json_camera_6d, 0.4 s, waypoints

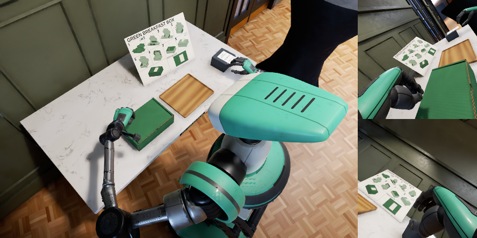R 322 -308 1355, -77 -10 63, -42 -66 -62, 26, tips 15 26 124, 21 67 125, 4 67 125, -13 68 121, -27 70 109. L -226 -3 1085, 5 13 99, -19 97 -12, 0, tips 14 -44 124, 21 -52 126, 4 -52 125, -12 -51 122, -27 -53 110. Base. Camera 1864, 3 -53 -85
{"right": {"position": [0.322, -0.308, 1.355], "rotation": [-0.480, 0.743, -0.466, -0.420, -0.661, -0.622], "gripper": 0.026, "thumb": [0.015, 0.026, 0.124], "index": [0.021, 0.067, 0.125], "middle": [0.004, 0.067, 0.125], "ring": [-0.013, 0.068, 0.121], "little": [-0.027, 0.070, 0.109]}, "left": {"position": [-0.226, -0.003, 1.085], "rotation": [0.979, 0.186, -0.078, -0.194, 0.974, -0.120], "gripper": 0.000, "thumb": [0.014, -0.044, 0.124], "index": [0.021, -0.052, 0.126], "middle": [0.004, -0.052, 0.125], "ring": [-0.012, -0.051, 0.122], "little": [-0.027, -0.053, 0.110]}, "base": [0.000, 0.000, 0.000]}

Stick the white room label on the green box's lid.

{"right": {"position": [0.398, -0.341, 1.404], "rotation": [-0.629, 0.643, -0.437, -0.270, -0.708, -0.653], "gripper": 0.026, "thumb": [0.015, 0.026, 0.124], "index": [0.021, 0.067, 0.125], "middle": [0.004, 0.067, 0.124], "ring": [-0.013, 0.069, 0.121], "little": [-0.027, 0.070, 0.109]}, "left": {"position": [-0.225, -0.002, 1.086], "rotation": [0.980, 0.185, -0.076, -0.194, 0.973, -0.123], "gripper": 0.000, "thumb": [0.015, -0.046, 0.123], "index": [0.021, -0.049, 0.125], "middle": [0.004, -0.053, 0.125], "ring": [-0.012, -0.051, 0.122], "little": [-0.027, -0.053, 0.110]}, "base": [0.000, -0.001, 0.000]}
